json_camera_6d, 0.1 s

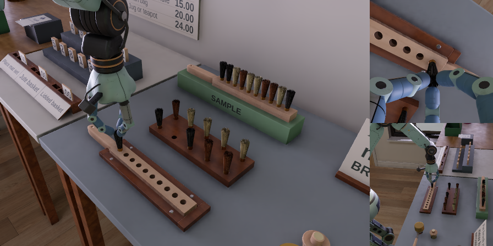R -145 13 692, -1 80 60, -69 -44 58, 10, tips 0 -11 144, 13 8 145, -11 8 145. Base. Camera 507, 1 -80 -60
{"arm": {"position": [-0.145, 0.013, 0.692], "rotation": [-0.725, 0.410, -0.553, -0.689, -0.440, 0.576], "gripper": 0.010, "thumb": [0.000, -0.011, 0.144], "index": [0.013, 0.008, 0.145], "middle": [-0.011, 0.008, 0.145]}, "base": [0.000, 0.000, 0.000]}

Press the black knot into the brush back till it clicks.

{"arm": {"position": [-0.148, 0.017, 0.696], "rotation": [-0.724, 0.401, -0.561, -0.689, -0.441, 0.575], "gripper": 0.000, "thumb": [0.000, -0.008, 0.143], "index": [0.007, 0.004, 0.143], "middle": [-0.006, 0.003, 0.143]}, "base": [0.000, 0.000, 0.000]}
